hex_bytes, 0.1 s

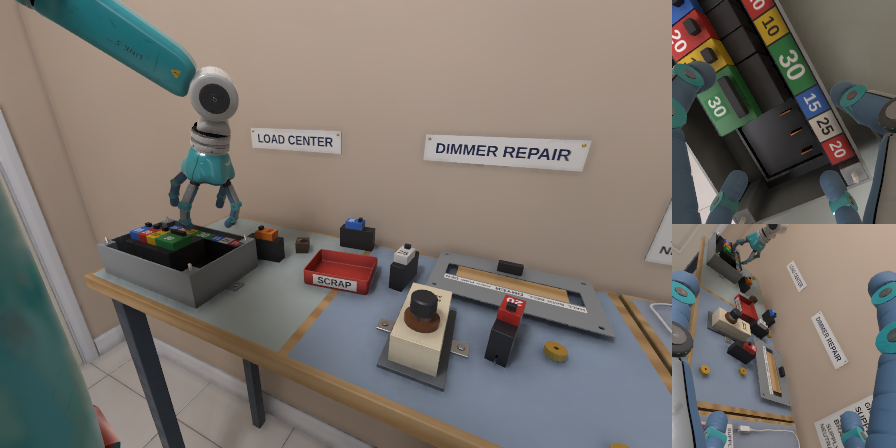R 400 -16 -51, -64 7 76, 76 -5 64, 126, tips 0 -73 123, 72 0 123, 0 72 123, -72 0 123. L -245 184 516, -28 95 14, 22 -8 97, 81, tips 0 47 123, 62 0 124, 0 -47 123, -47 0 123. Base. Head 48 22. Camera 1151, 0 37 93, 100 0 0

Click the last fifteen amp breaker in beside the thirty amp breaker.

8008008008008008000008008008008008008008008008008008008006F28587CB7C17A06825C18008008007E6800800800800800800800800800800800800800
